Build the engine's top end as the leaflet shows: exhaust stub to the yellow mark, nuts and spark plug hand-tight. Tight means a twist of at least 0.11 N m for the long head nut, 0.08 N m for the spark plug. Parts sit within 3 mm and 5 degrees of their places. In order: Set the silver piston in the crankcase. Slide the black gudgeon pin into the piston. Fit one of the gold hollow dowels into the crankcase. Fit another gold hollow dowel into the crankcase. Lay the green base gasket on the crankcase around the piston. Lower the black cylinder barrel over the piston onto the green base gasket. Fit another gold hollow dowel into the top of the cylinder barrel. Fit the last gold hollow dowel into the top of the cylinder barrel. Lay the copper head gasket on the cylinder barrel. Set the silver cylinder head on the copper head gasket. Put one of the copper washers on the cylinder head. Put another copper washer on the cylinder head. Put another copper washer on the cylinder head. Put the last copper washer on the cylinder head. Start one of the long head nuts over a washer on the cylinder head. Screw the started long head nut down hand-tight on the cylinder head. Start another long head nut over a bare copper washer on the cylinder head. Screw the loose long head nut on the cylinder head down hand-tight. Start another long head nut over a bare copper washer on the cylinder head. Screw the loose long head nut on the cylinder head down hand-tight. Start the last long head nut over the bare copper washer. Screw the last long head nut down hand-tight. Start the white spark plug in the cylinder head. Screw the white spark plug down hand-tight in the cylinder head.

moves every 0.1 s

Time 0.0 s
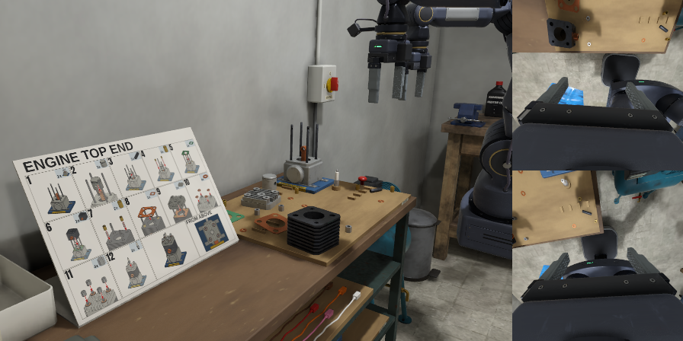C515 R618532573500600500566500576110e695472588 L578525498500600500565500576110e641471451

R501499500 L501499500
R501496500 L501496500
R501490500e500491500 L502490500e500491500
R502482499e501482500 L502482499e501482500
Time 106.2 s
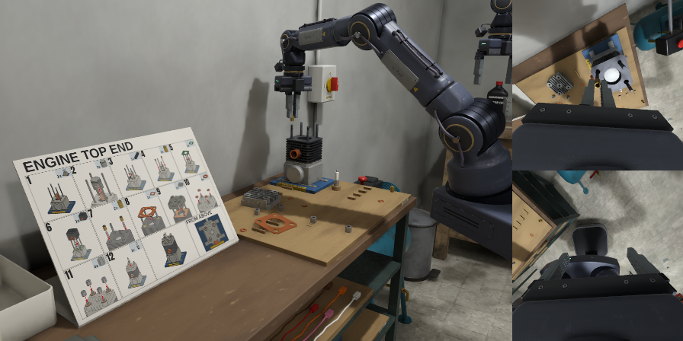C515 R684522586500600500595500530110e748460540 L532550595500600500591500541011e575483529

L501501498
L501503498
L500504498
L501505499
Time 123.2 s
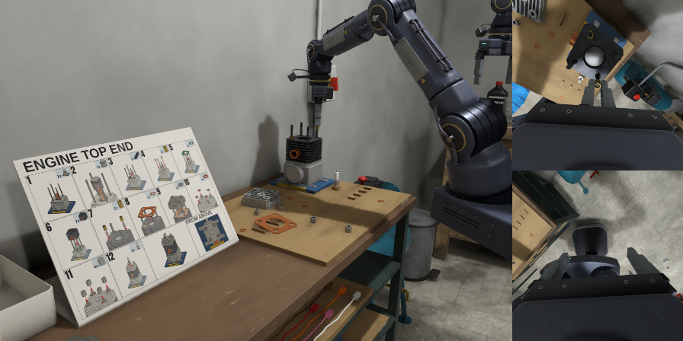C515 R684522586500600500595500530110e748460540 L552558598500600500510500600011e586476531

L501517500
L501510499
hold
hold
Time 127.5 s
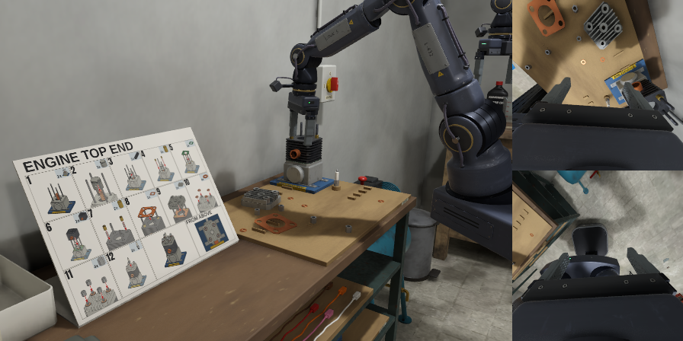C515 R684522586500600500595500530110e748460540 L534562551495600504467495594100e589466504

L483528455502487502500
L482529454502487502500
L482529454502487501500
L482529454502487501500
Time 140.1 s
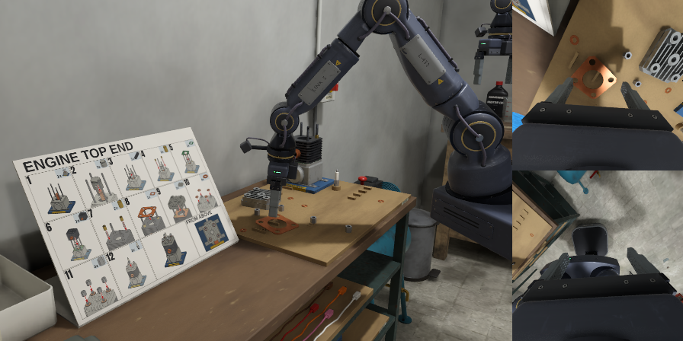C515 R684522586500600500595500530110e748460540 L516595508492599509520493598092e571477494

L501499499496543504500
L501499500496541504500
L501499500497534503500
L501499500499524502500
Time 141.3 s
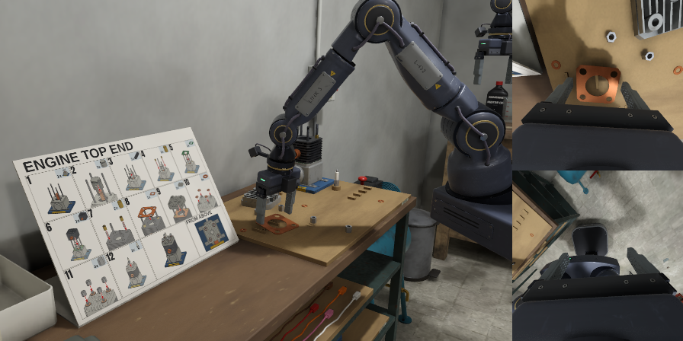C515 R684522586500600500595500530110e748460540 L515603508491599509572500570092e567481491

L501513500
hold
hold
L501499499500500500482
L501499499
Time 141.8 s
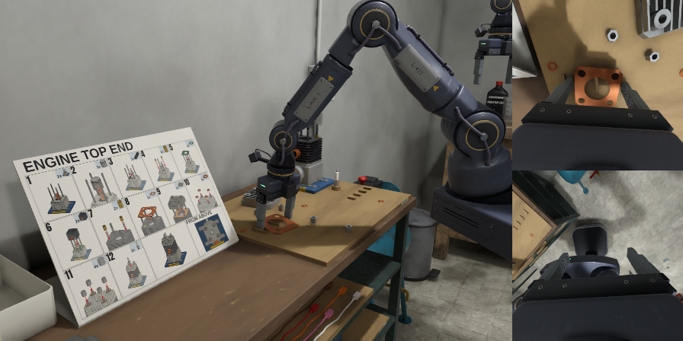C515 R684522586500600500595500530110e748460540 L515605508491599509572500570092e565483491

hold
hold
hold
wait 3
L502486502
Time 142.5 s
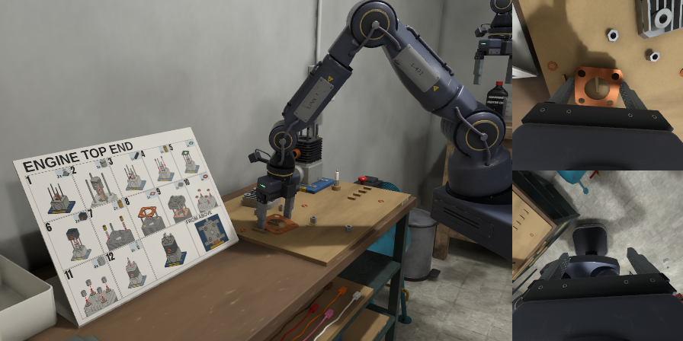C515 R684522586500600500595500530110e748460540 L515605508491599509572500570085e565483491

L503472506
L507464519499499500500
L511464533499498499500
L513464543499497498500
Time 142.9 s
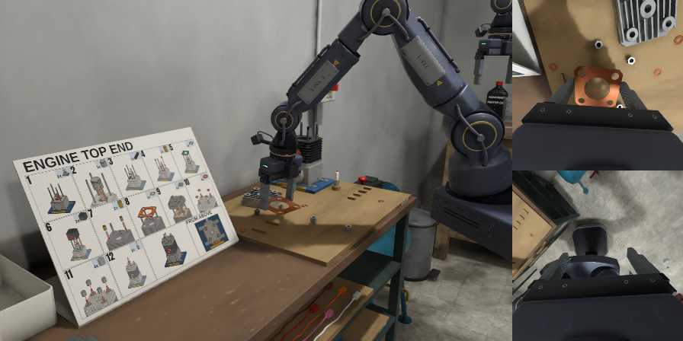C515 R684522586500600500595500530110e748460540 L518593515491599508571500571085e573476494

L514465543499497498500
L514465545499497499500
L514466543499498499500
L514465544499498498500
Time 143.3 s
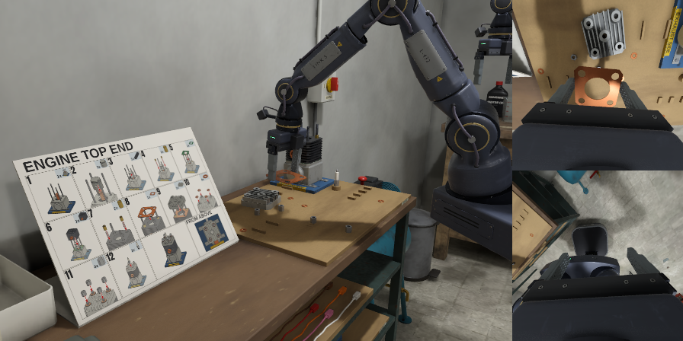C515 R684522586500600500595500530110e748460540 L523579534493600506568500573085e579471499

L514464544499497498500
L514466544499497499500
L514465545499497499500
L514466545499498499500
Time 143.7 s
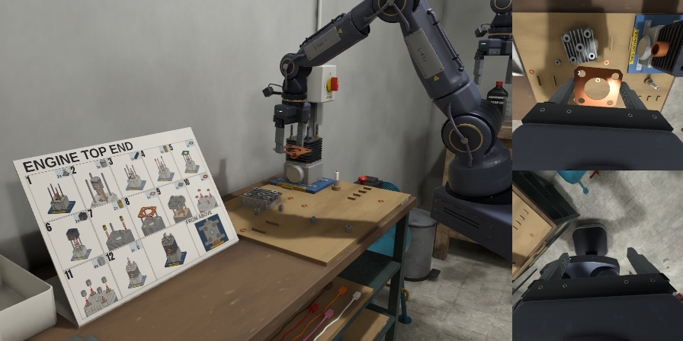C515 R684522586500600500595500530110e748460540 L528565552495600504565500576085e582469503

L514466544499498499500
L515468545499497498500e496506518
L515471547499497498500
L515478550499497499500
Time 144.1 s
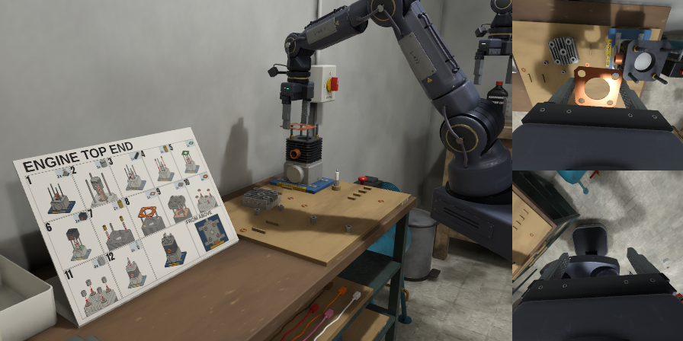C515 R684522586500600500595500530110e748460540 L533552571498600502562500579085e581472511

L516485551499497499500
L516493552499497499500
L515501548499498499500
L511511534
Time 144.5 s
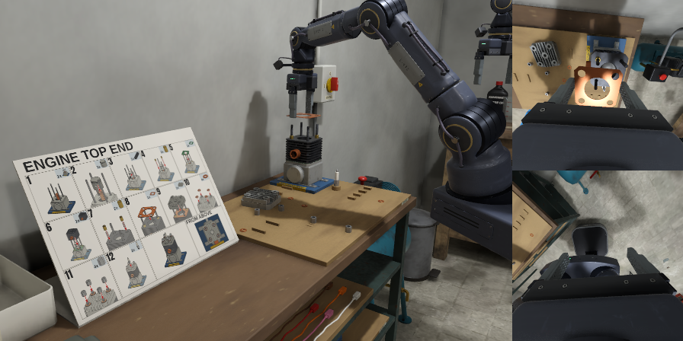C515 R684522586500600500595500530110e748460540 L539548593499600500559500581085e579478526

L506518517
L501513504
hold
hold
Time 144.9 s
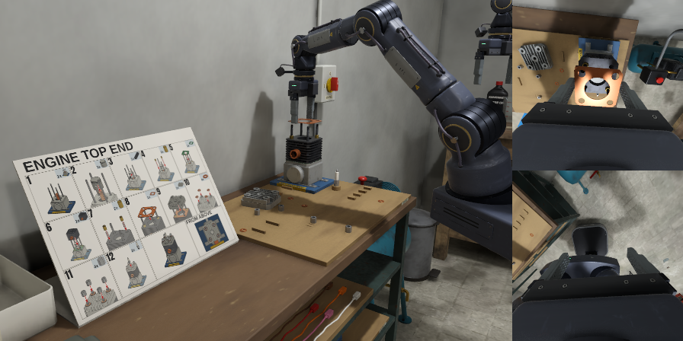C515 R684522586500600500595500530110e748460540 L540554598499600500559500581085e579481530

L501499499
L501501499
L501509499500499500500
L501519499
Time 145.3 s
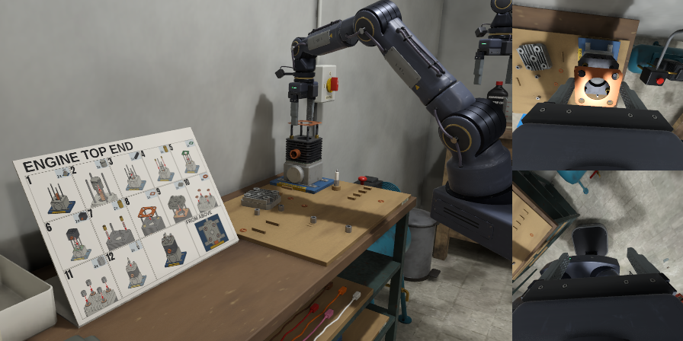C515 R684522586500600500595500530110e748460540 L540556598499600500558500582085e579481530

L501523500
L501522500
L501512499
L501504499
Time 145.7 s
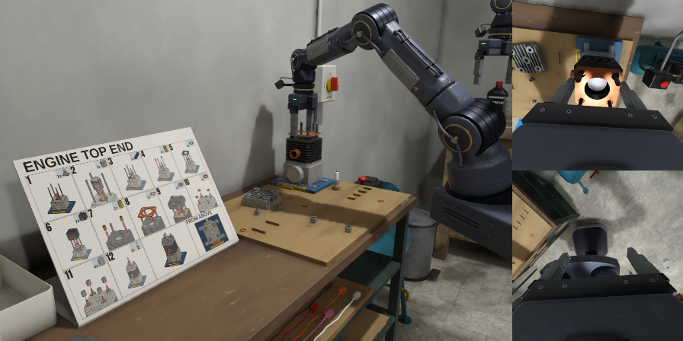C515 R684522586500600500595500530110e748460540 L540564598499600500558500582085e577483532

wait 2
L501499499
L501501499
L501503499
L501503499
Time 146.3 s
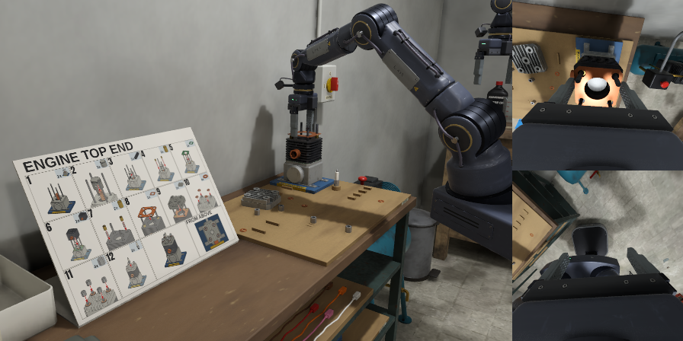C515 R684522586500600500595500530110e748460540 L540565598499600500558500582085e577483532

L500503499
L500504499
L501504499
L501503499
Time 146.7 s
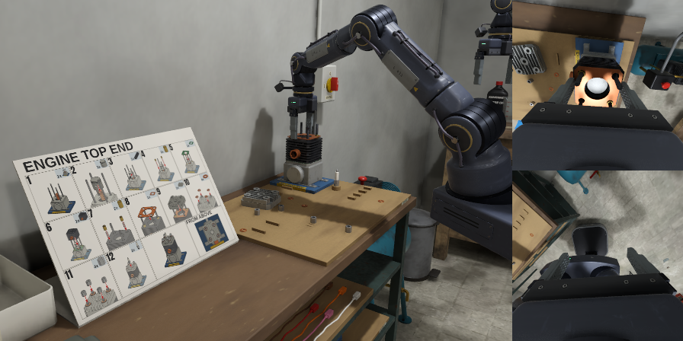C515 R684522586500600500595500530110e748460540 L540567598499600500558500582085e577484532

L501503499
hold
hold
hold
L501499499500500500500
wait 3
L500499499500500500511
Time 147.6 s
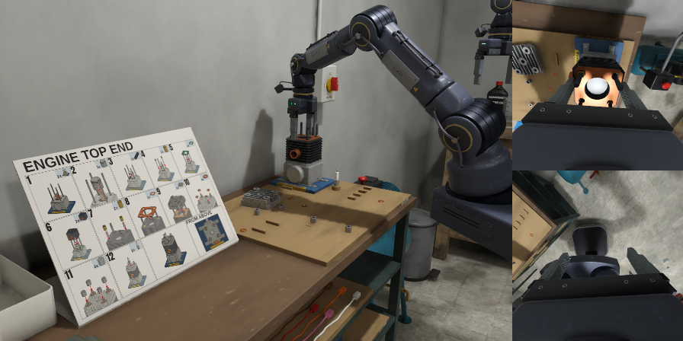C515 R684522586500600500595500530110e748460540 L540567598500600501558500582085e577484532

hold
hold
hold
hold
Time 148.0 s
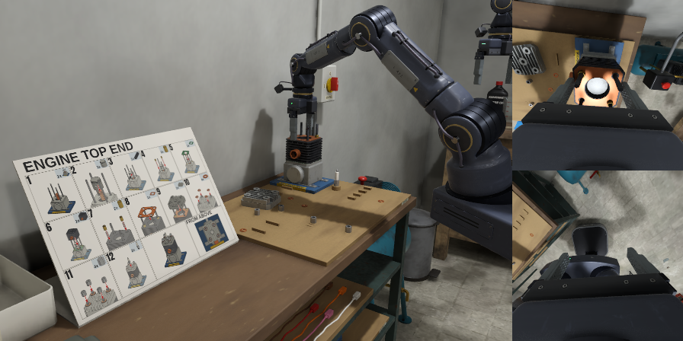C515 R684522586500600500595500530110e748460540 L540567598500600501558500582095e577484532

hold
hold
hold
L502487499
L501474499
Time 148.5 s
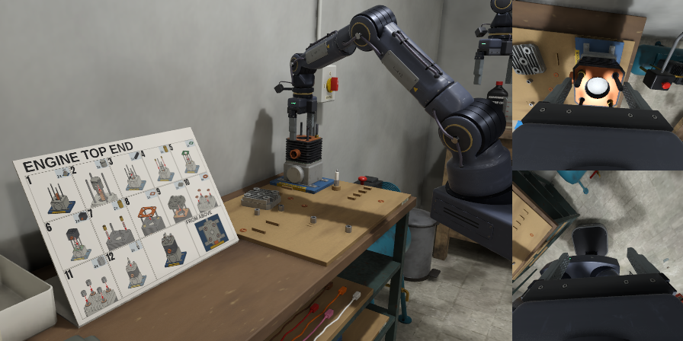C515 R684522586500600500595500530110e748460540 L540566598500600500558500582096e577484532

L499463496
L496459492500500500512
L490461483500499500500
L483467473500498500500
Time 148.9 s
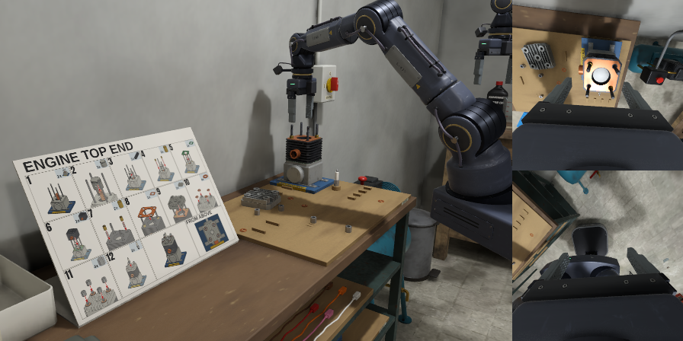C515 R684522586500600500595500530110e748460540 L538550594500600501558500582096e579480528

L476482462500497500500
L472496456500496500500
L472513457499496500500
L473523460499496500500
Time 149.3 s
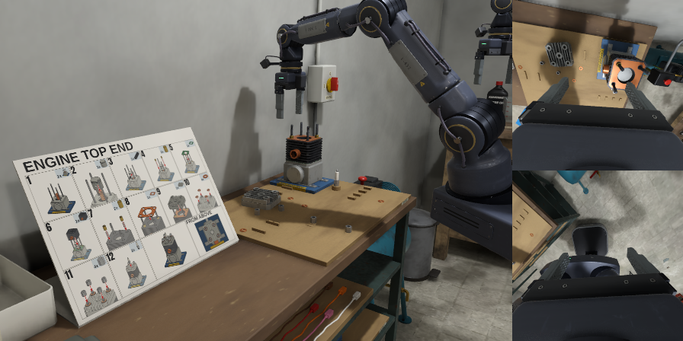C515 R684522586500600500595500530110e748460540 L527548578500600501553500585108e577477519

L476533463500496500500
L479538467500496500500
L481540471500497500500
L482542472500497500500
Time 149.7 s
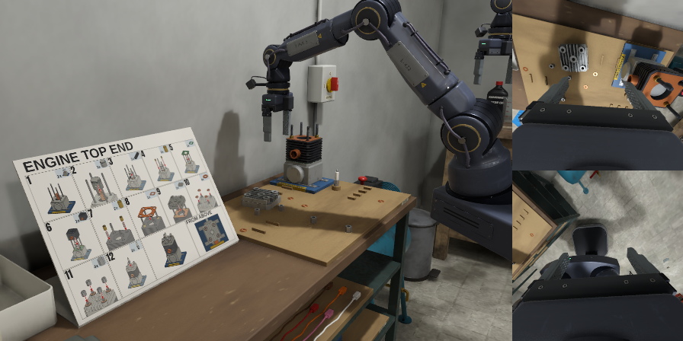C515 R684522586500600500595500530110e748460540 L518563564500600500549500587108e573479515

L483543473500496500500
L483544472500496501500
L484542474500496501500
L485541476500497500500
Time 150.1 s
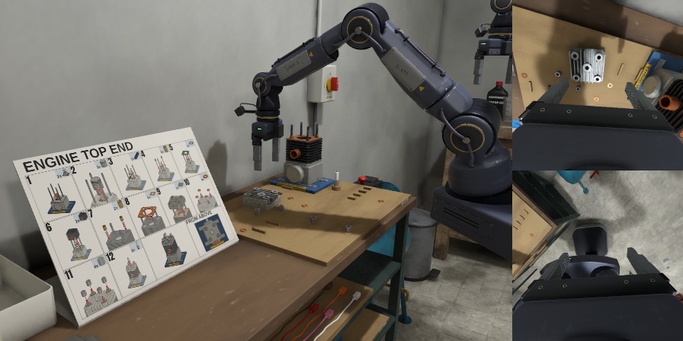C515 R684522586500600500595500530110e748460540 L510582553500600500544500590108e567485514

L490534483500498500500
L494525490
L498512496
hold
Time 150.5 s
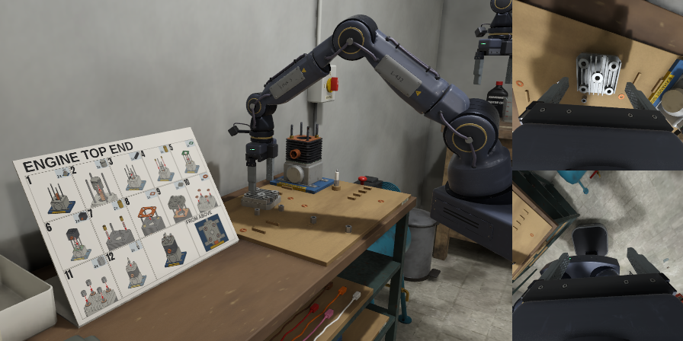C515 R684522586500600500595500530110e748460540 L507593548500600500542500591108e562490514

hold
hold
L502507499
L502515500
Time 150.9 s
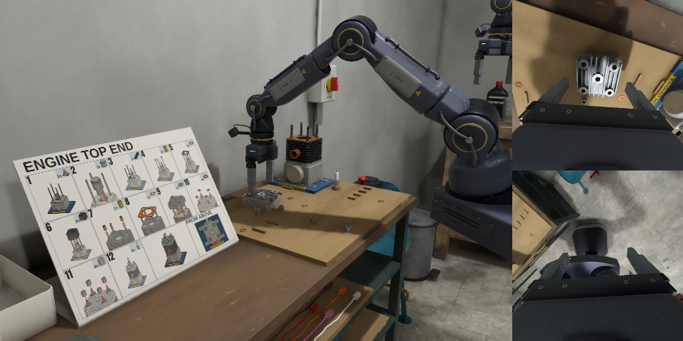C515 R684522586500600500595500530110e748460540 L507595548500600500542500591108e562491514

L502521499
L501521500
L501519499
L501516500
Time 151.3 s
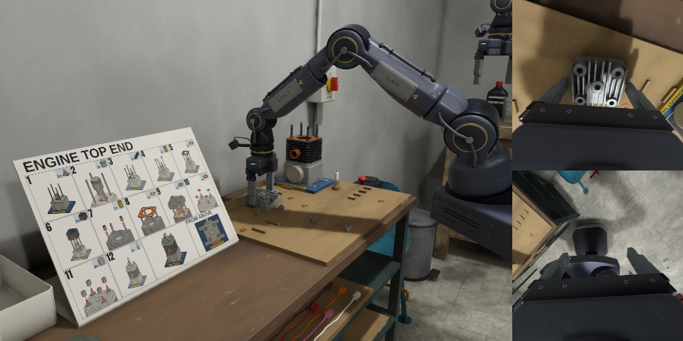C515 R684522586500600500595500530110e748460540 L507604548500600500542500591108e560495516

L501509499
hold
hold
L501498500500500500473
hold
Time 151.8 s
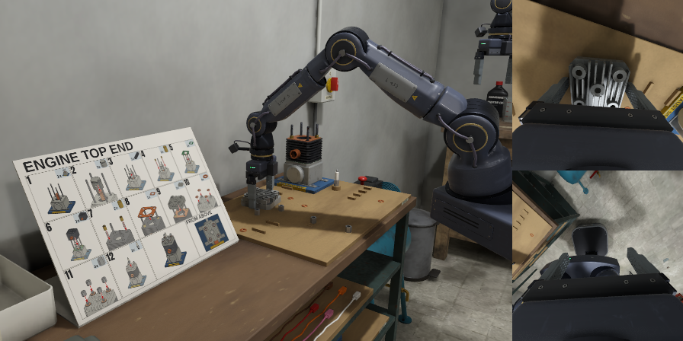C515 R684522586500600500595500530110e748460540 L507605548500600500542500591108e559497517

hold
hold
hold
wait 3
L502485499e502493493
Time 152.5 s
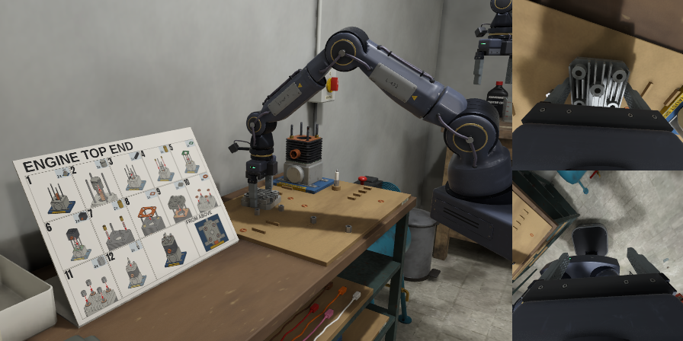C515 R684522586500600500595500530110e748460540 L507605548500600500542500591094e559497517

L502471500501498500500e507485491
L503454503501490501500
L507446507500482500500
L509442509500478500500
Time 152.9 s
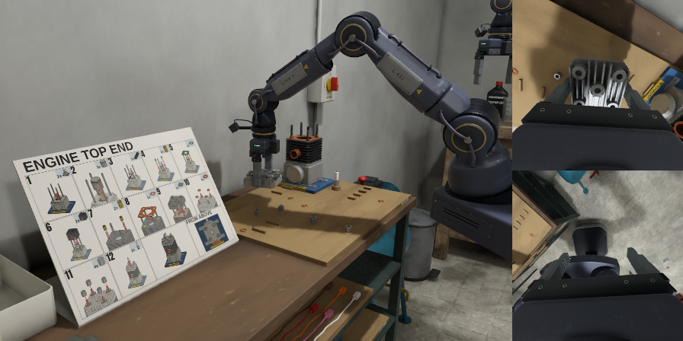C515 R684522586500600500595500530110e748460540 L509587550500600500526500597094e564488514

L508442509500478500500
L508443509500478500500
L509445510500477500500
L512450514500477500500
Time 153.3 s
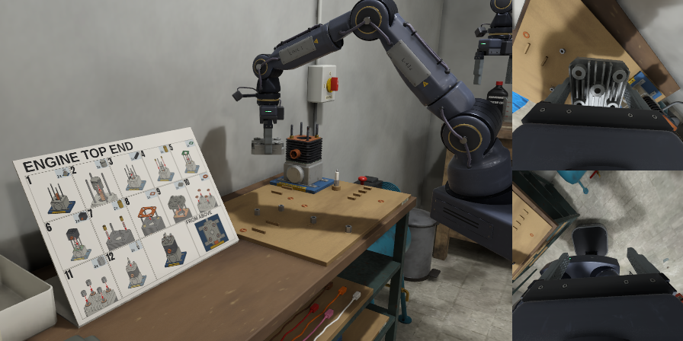C515 R684522586500600500595500530110e748460540 L512565555500600500494500600094e572479514

L515456518500477500500
L520464524500477500500
L523474528500477500500
L528482535500477500500
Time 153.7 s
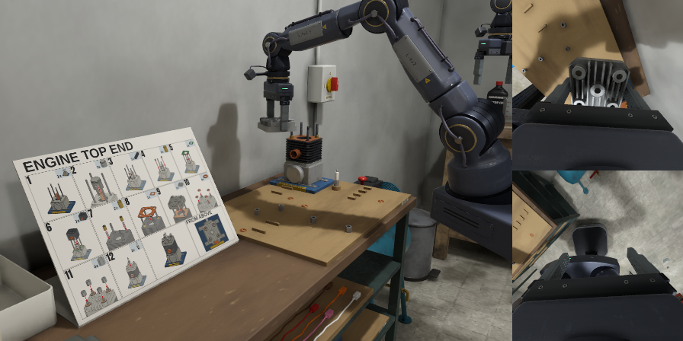C515 R684522586500600500595500530110e748460540 L520552565500600500461500592094e578475516

L532490540500476500500
L534496543500477500500
L534497544501477501500
L535497545501477501500
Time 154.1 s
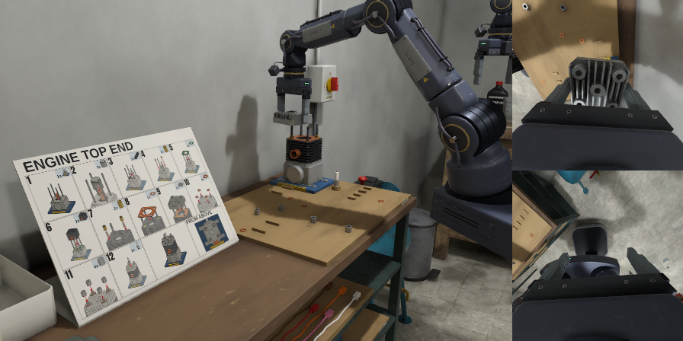C515 R684522586500600500595500530110e748460540 L533551584500600500433500575094e583475524

L534498542501478500500
L527501532500483500500
L517503520500489500500
L507502508
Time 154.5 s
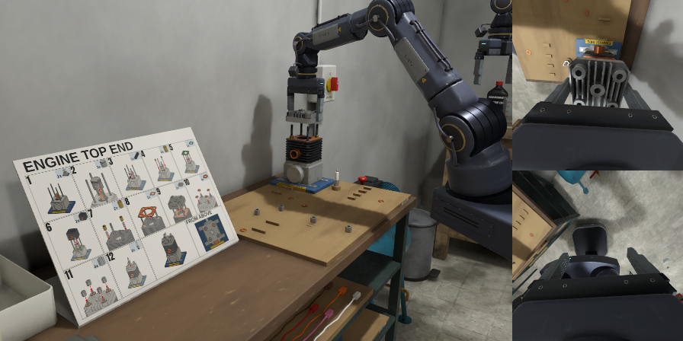C515 R684522586500600500595500530110e748460540 L542552596500600500419500559094e587477533

L503500502501498500500
hold
hold
hold
L500500499
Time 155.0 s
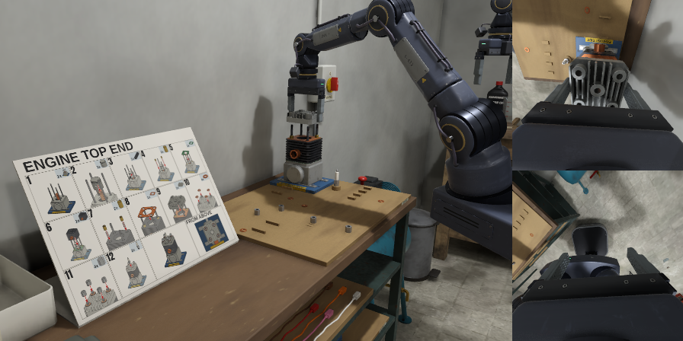C515 R684522586500600500595500530110e748460540 L542552596500600501419499558094e587477533

L500502499
L501503499
L501503499
L501503499e496503500
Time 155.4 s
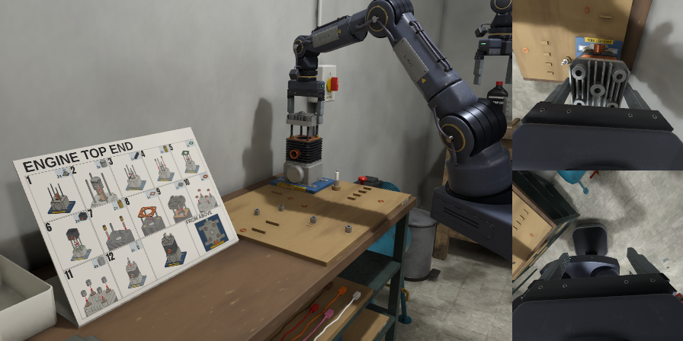C515 R684522586500600500595500530110e748460540 L542554596500600501419500558094e587477533

L501503499
L501503499
L501503499
L501503499
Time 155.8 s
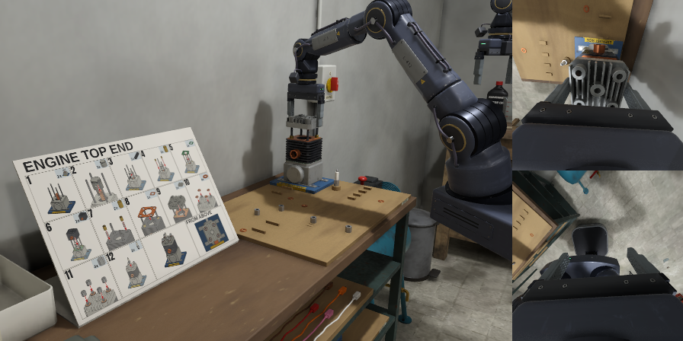C515 R684522586500600500595500530110e748461540 L542557596500600501419499558094e585478533

L501503499
L501503499
L501503499
L501503499
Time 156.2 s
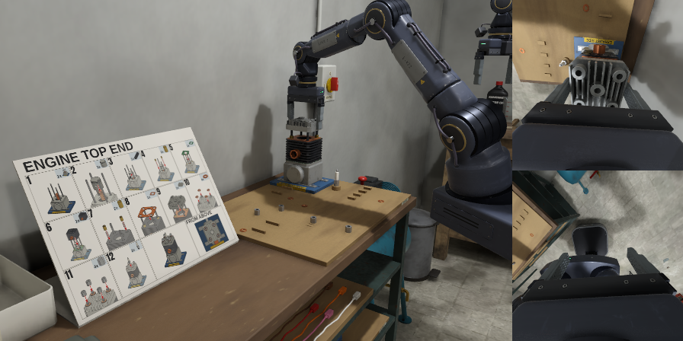C515 R684522586500600500595500530110e748461540 L542559596500600501419499558094e585478534

L501503499
L501503499
L501503499
L501504499
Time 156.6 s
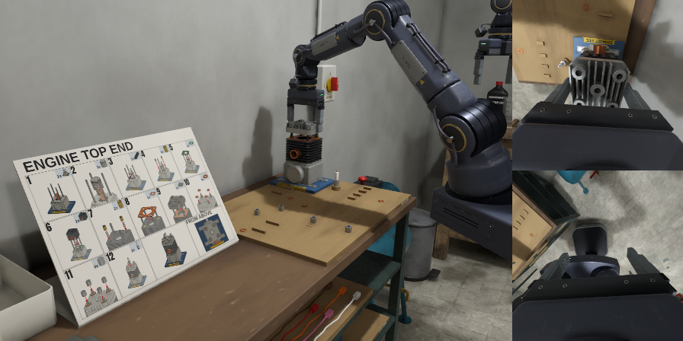C515 R684522586500600500595500530110e748461540 L542561596500600501419499558094e585479534

L501503499
L501501499
hold
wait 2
L501499499
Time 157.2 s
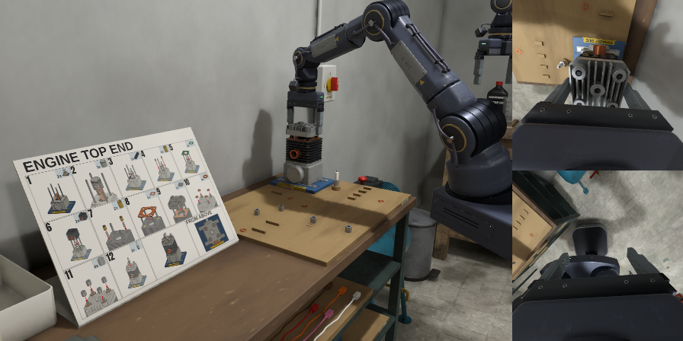C515 R684522586500600500595500530110e748461540 L542562596500600501419499558094e585479534

L501501499
L501502499
L501502499
L501502499
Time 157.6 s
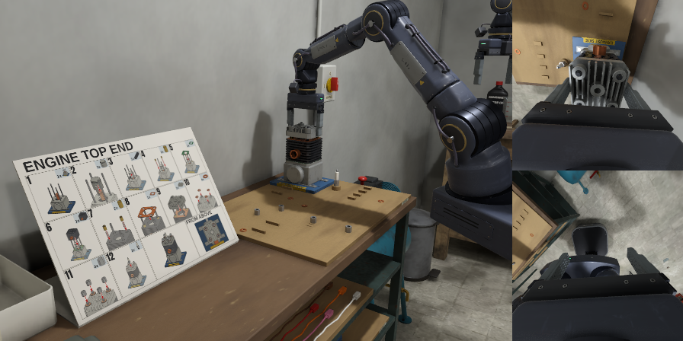C515 R684522586500600500595500530110e748461540 L542564596500600501419500558094e585480535

L501503499
L501504499
L501498499
hold
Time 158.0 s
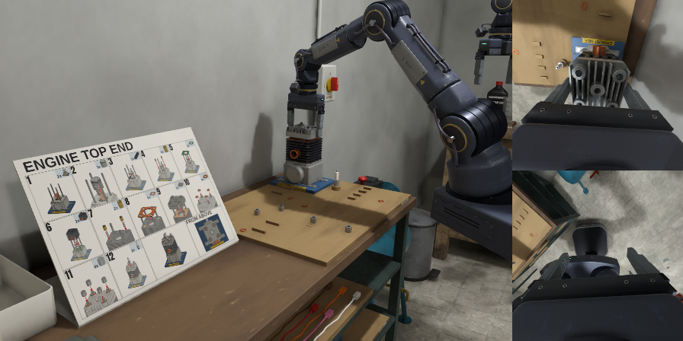C515 R685522586500600500595500530110e748460540 L542564596499600501419498558094e585479535

hold
hold
hold
hold
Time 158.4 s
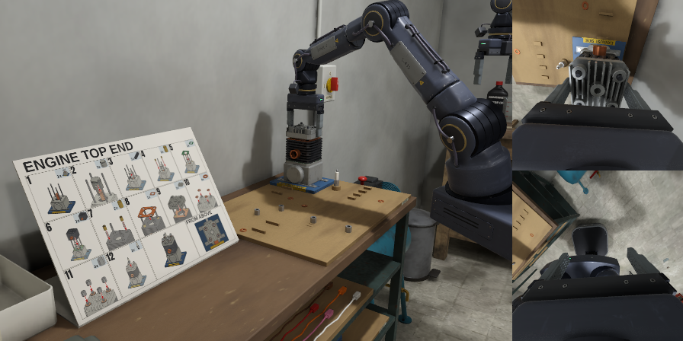C515 R684522586500600500595500530110e748461540 L542564596500600501419500558094e585480535

hold
hold
L502498500
L502498499
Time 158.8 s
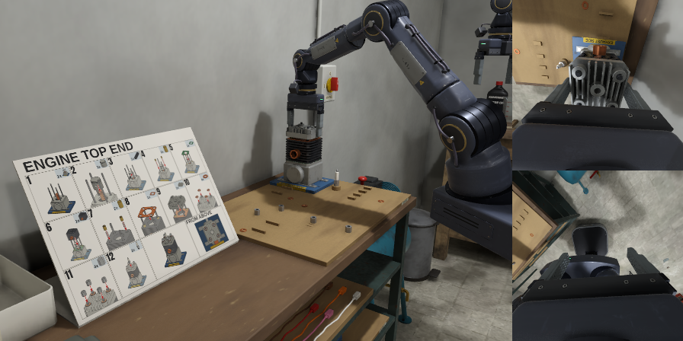C515 R684522586500600500595500530110e748461540 L542564596500600501419499558094e585480535

hold
L501498498
L500498498
hold
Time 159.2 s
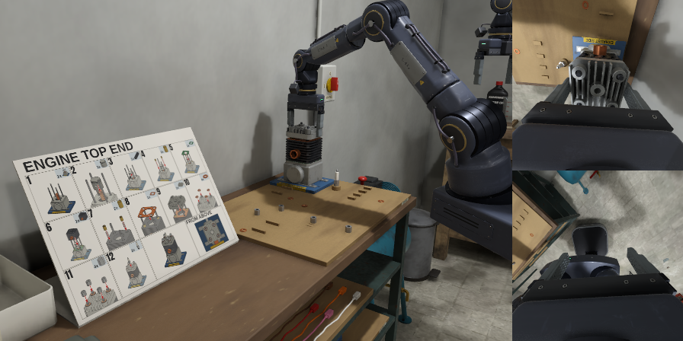C515 R684522586500600500595500530110e748461540 L542564596500600501419500558094e585479535

L499498499
L500498500
hold
L501498500
hold
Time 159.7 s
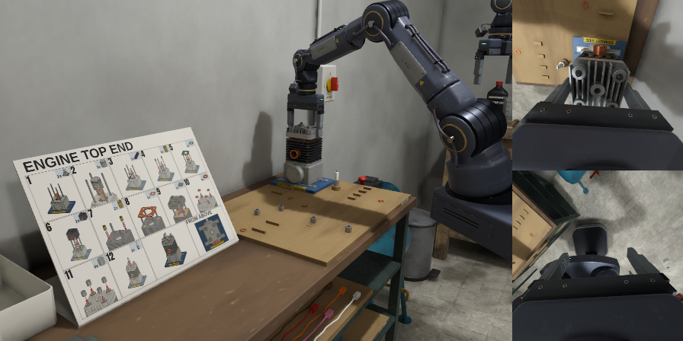C515 R684522586500600500595500530110e748461540 L542564596500600500419500558094e584480535

L502498499500500500500
hold
L501498498
L500498498
hold
L499498499
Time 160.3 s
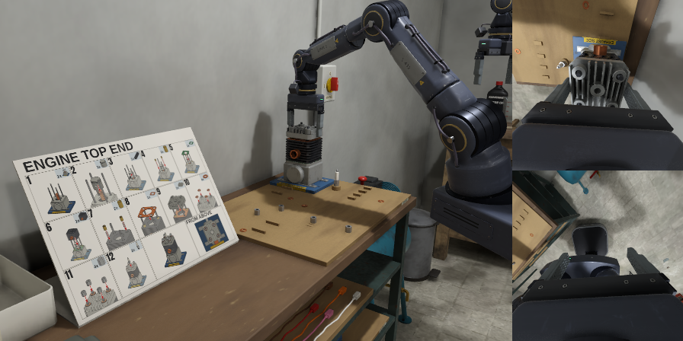C515 R684522586500600500595500530110e748461540 L542564596500600500419500558094e584480535

L499498500
L500498500
hold
L501498499500500501500
hold
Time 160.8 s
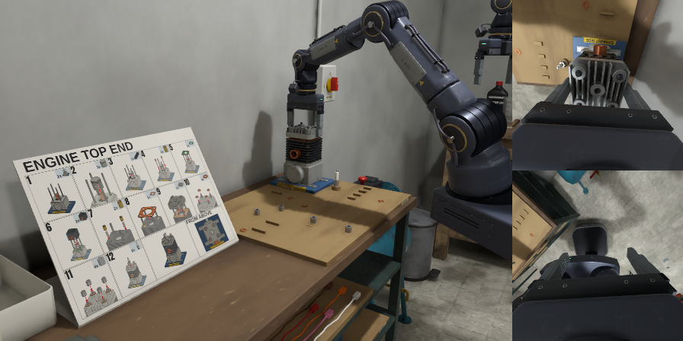C515 R684522586500600500595500530110e748461540 L542564596500600500419500558094e584480535

hold
L501499499
L501501499
L501502499
L501504499
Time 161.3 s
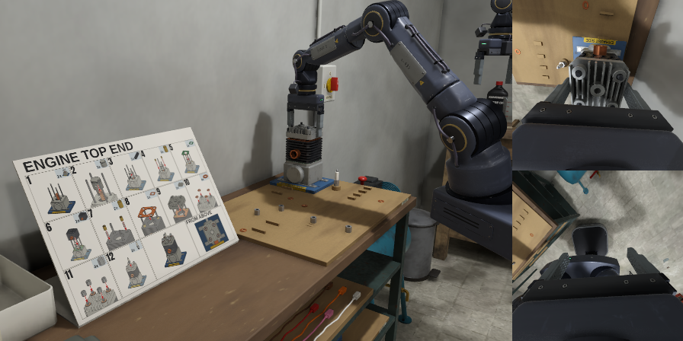C515 R684522586500600500595500530110e748460540 L542565596500600500419500558094e584480535

L501502500
L501500499
hold
hold
L501498499500500500500
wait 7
L501499499500500500514
hold
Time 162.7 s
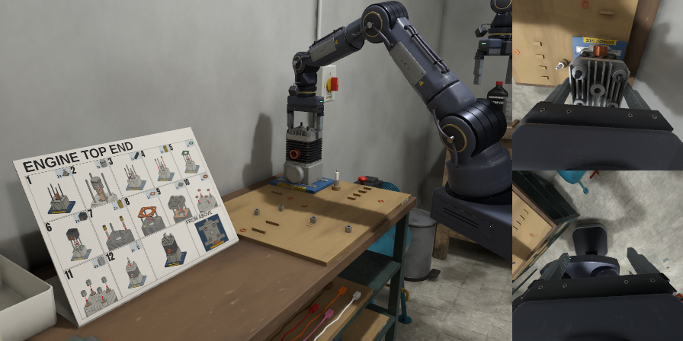C515 R684522586500600500595500530110e748461540 L542566596500600500419500558094e584480535

hold
hold
hold
hold
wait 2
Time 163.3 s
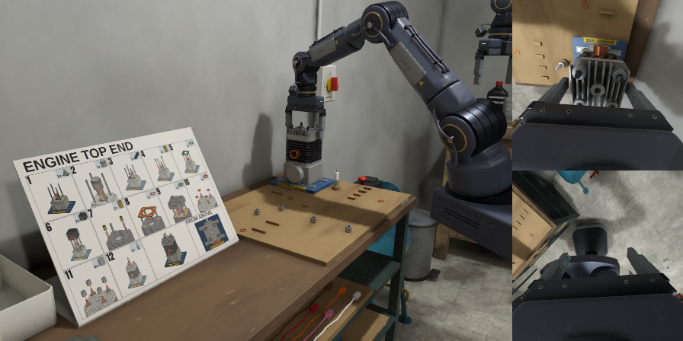C515 R684522586500600500595500530110e748461540 L542566596501600500419500558108e584480535

L501487499
L500474498500500501460
L500464492500500501460
L500464482500500500460
